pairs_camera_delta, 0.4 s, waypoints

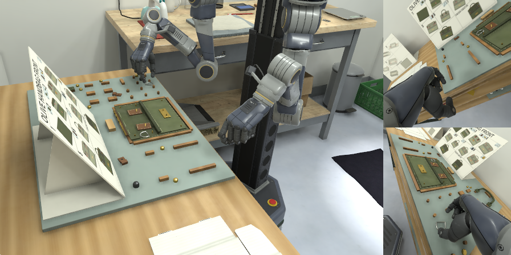R -173 -200 1373, 11 88 47, -46 46 -76, 28, tips 15 16 124, 15 75 125, 6 44 74, -10 40 66, -22 39 60. L 127 43 971, -4 84 54, 87 -24 43, 23, tips 17 -21 106, 17 -73 108, 6 -44 74, -10 -40 66, -21 -39 60. Base. Camera 640, 4 -84 -55

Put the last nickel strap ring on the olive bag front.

R: position x=+4 y=-2 z=+4 rotation rx=+9.3 ry=+16.7 rz=+23.6 grip=-2 thumb thumb_x=+0 thumb_y=+2 thumb_z=+0 index index_x=-1 index_y=+0 index_z=-1 middle middle_x=+0 middle_y=+0 middle_z=-1 ring ring_x=+0 ring_y=+0 ring_z=+0 little little_x=+0 little_y=+0 little_z=+0 | L: position x=+0 y=+0 z=+0 rotation rx=+0.1 ry=+0.7 rz=+0.3 thumb thumb_x=+0 thumb_y=+0 thumb_z=+0 index index_x=+0 index_y=+1 index_z=+0 middle middle_x=+0 middle_y=+0 middle_z=+0 ring ring_x=+0 ring_y=+0 ring_z=+0 little little_x=+0 little_y=+0 little_z=+0 | base forward=+0 left=+0 turn_left=+0.0
